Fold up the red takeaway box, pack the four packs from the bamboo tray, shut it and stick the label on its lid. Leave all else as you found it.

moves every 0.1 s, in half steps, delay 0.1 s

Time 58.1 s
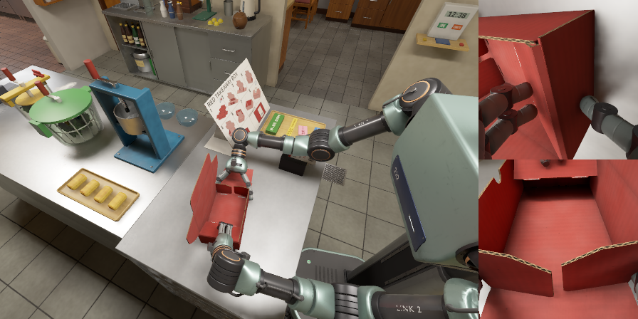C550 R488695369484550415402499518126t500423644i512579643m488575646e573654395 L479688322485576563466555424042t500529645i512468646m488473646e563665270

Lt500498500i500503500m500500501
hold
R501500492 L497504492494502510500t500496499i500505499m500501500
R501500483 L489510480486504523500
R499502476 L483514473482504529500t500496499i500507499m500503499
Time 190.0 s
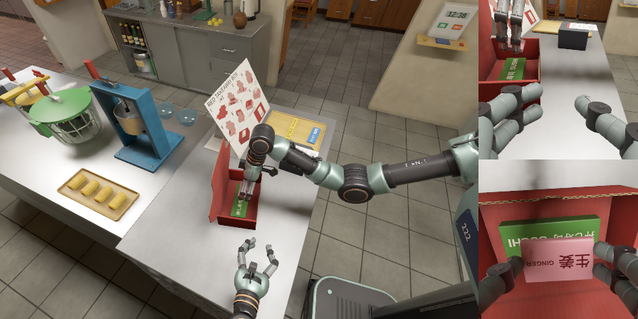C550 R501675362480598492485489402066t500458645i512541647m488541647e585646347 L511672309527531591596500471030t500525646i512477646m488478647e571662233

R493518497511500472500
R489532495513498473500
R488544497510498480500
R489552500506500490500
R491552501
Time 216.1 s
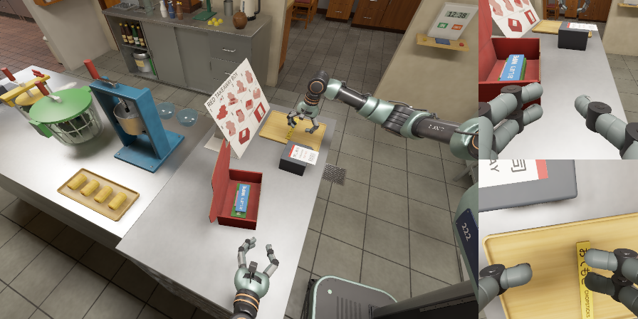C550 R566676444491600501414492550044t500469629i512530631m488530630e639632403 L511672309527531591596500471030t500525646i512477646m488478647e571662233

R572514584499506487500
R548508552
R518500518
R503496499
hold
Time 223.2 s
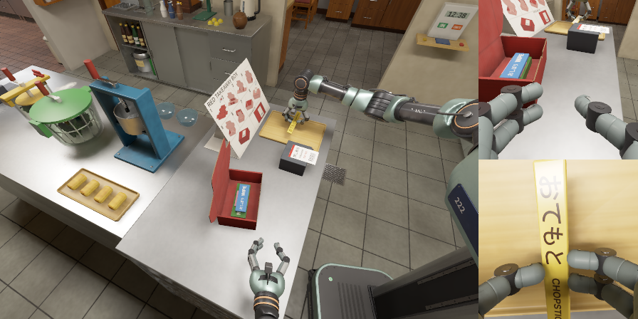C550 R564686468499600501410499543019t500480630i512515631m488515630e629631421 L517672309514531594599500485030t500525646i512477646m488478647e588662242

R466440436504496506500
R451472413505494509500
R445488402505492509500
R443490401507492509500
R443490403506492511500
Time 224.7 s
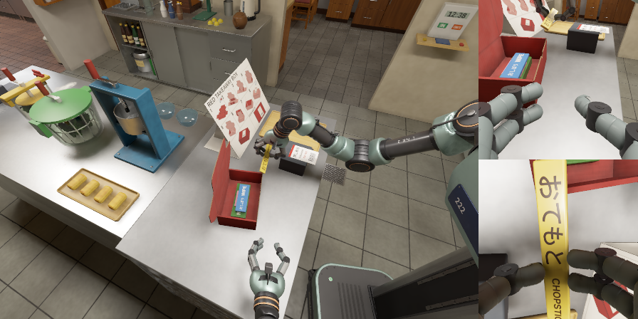C550 R521672397474596514407471523019t500480630i512515631m488515630e606656383 L517672309514531594599500486030t500525646i512477646m488478647e588662242

R443496401504492506500
R446506404499492497500
R448518405491492490500
R449530408482492480500
R455536415478494474500
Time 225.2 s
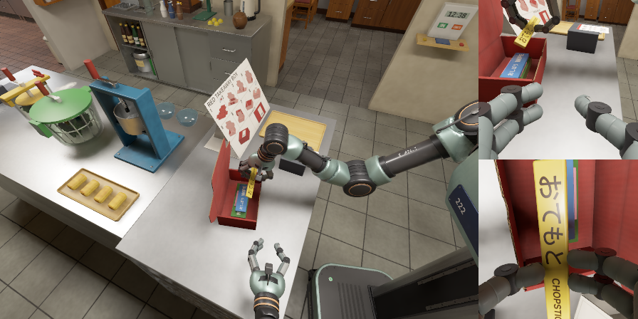C550 R506675371476596510405474517019t500480630i512515631m488515630e593654358 L517672309514531594599500486030t500525646i512477646m488478647e588662242

R474524448486496481500
R493508480
hold
hold
hold
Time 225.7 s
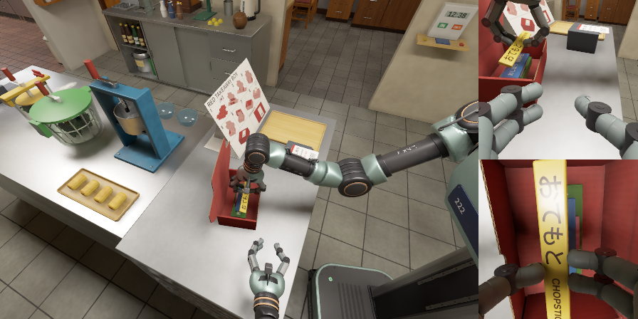C550 R501679362486599502402486516019t500480630i512515631m488515630e585647353 L517672309514531594599501486030t500525646i512477646m488478647e588662242

hold
hold
R501500503
hold
hold
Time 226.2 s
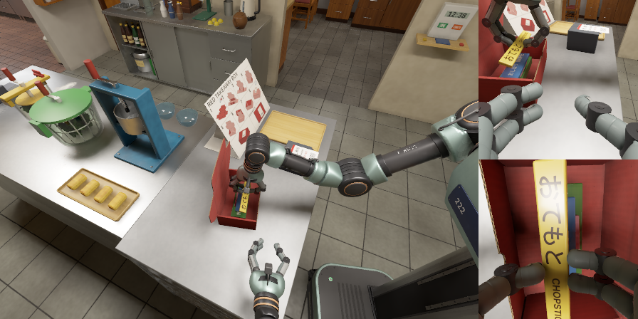C550 R501679362486599502402486516019t500480630i512515631m488515630e585647353 L517672309514531594599500486030t500525646i512477646m488478647e588662242

hold
R498510499499500487500
R494524500497500475500
R490538503498500478500
R492546503498500488500
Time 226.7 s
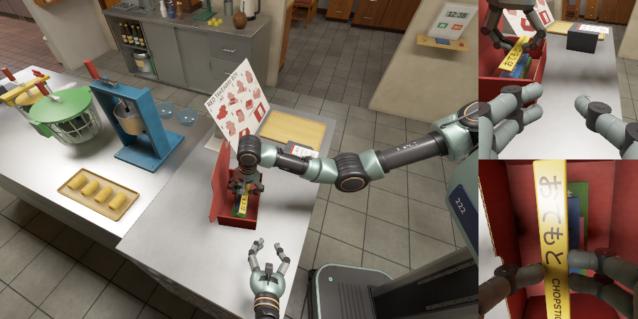C550 R500683362498600501401497516019t500480630i512515631m488515630e581642354 L517672309514531594599500486030t500525646i512477646m488478647e588662242

R495538502
R497524501
R500508500
hold
hold
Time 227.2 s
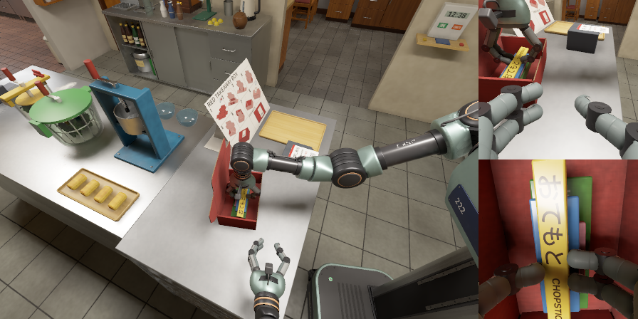C550 R499690363501600500401501516019t500480630i512515631m488515630e578638356 L517672309514531594599501486030t500525646i512477646m488478647e588662242

hold
hold
R503498497t500503499i500498499 L474482474496500500500t500498499
Rt500501500i500499500m500499500 L448468448491500501500i500501500
R503498499t500499500i500501500m500501500 L434462434487500499500
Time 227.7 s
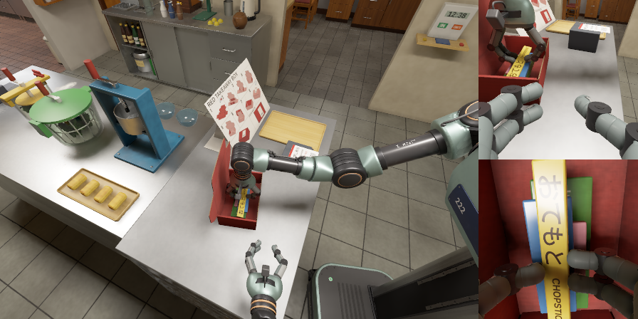C550 R499691362500600500401500516019t500480630i512515631m488515630e578638356 L513670305513533593599500486030t500524646i512477646m488478647e586661241

R502490501501500503500t500498500i500503500m500503500 L434462434487500499500
R508464501501500509500t500496500i500504500m500504500 L437462437489498500500
R516438498499500517500t500495500i500507500m500506500 L444464442489498500500
R528420484490500520500t500497500i500506500m500506500 L443462440488500502500
R537418468475498518500 L441462439488500502500
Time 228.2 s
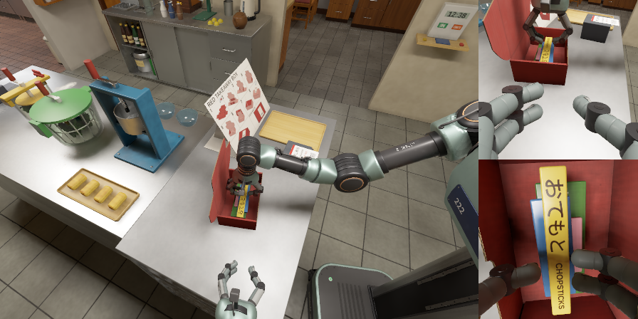C550 R500682362492600499402492516028t500476630i512520631m488520630e581643355 L496661288514543589599498486028t500523645i512478646m488478647e569648232

R529424456457496510500 L458474459491500501500
R515428448442496504500 L483488484
R498428452435494501500 L500498500
R487426458433494500500
R481420468431496500500
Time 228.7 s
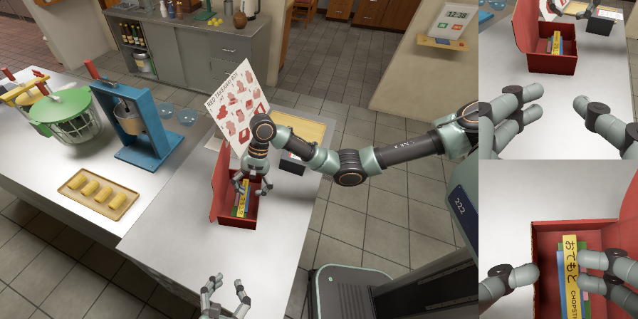C550 R504662349486589456402492516031t500475630i512523631m488523630e584645362 L489657281514547587599498486028t500523645i512478646m488478647e561637230

R477414477434496499500
R475408492434496499500
R476404501435496501500
R485432505456498501500
R497470503482500501500
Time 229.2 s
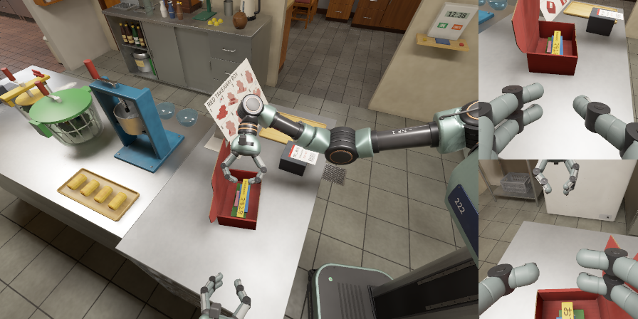C550 R498639344489550414401502514031t500475630i512523631m488523630e579633375 L489657281513547587599498486028t500523645i512478646m488478647e561637229

hold
hold
hold
hold
R503500497
R506500496
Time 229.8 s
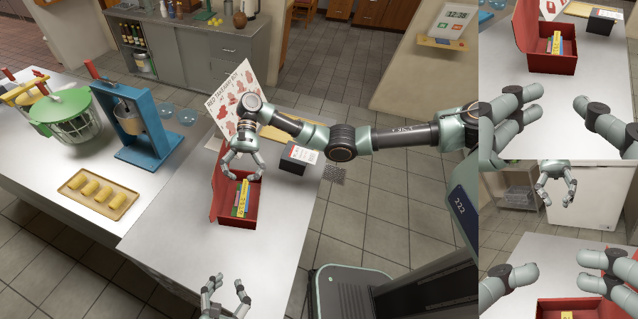C550 R497637345489547412401503514031t500475630i512523631m488523630e578632376 L489657281513547587599498486028t500523645i512478646m488478647e561637229

hold
hold
hold
R502496501 L504496500
R502486501e496480498 L504486500e497484501
R503470499e496464498 L503470499e497466501
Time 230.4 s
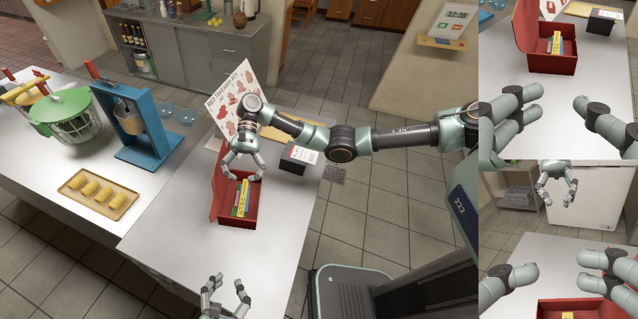C550 R497637344489547412401503514031t500475630i512523631m488523630e578632376 L489657281513547587599498486028t500523645i512478646m488478647e561637229

R505454498e496452498 L503454499e496454500
R505444498e494448500 L504442500e496450500
R504448500e494450500 L504446500e495452502
R502452501e494452500 L503452499e495454502
R502462501e496456498 L502464501e497456501
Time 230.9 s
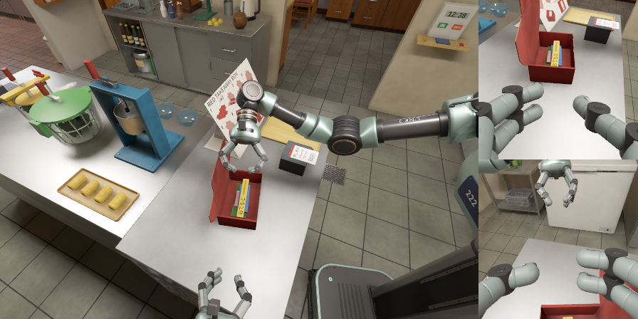C550 R498626344489547412401503514031t500475630i512523631m488523630e578622376 L489645281513547587599498486028t500523645i512478646m488478647e561627229

R503462499e496454498 L502462501e497456501
R503458499e496452498 L504458500e497454501
R504458500e496454498 L504458500e497454501
R504470500e499458497 L504470500e497456503
hold
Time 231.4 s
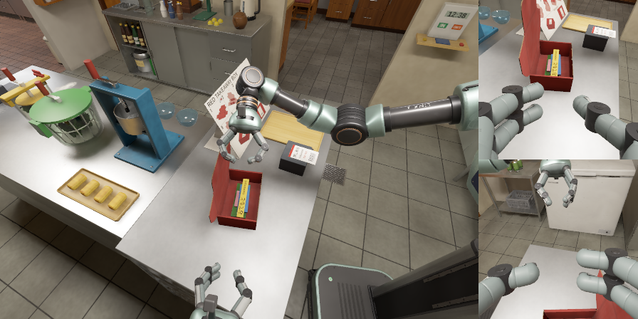C550 R497616344489547412401503514031t500475630i512523631m488523630e578612376 L489635281513547587599498486028t500523645i512478646m488478647e561617229

hold
R503500499
hold
hold
B501499500
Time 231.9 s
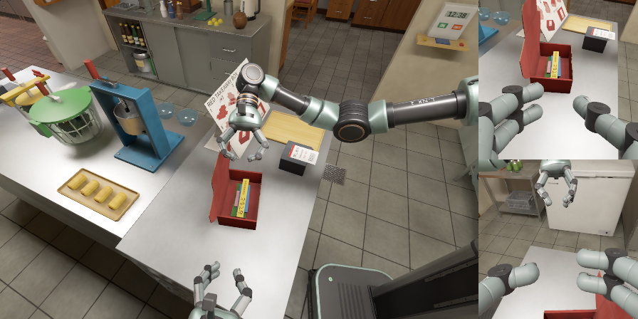C550 R497614344489547412401503514031t500475630i512523631m488523630e578609376 L489634282514547587599498486028t500523645i512478646m488478647e561614229

B504492499
B509480499
B515467498
B520456497
B524448496
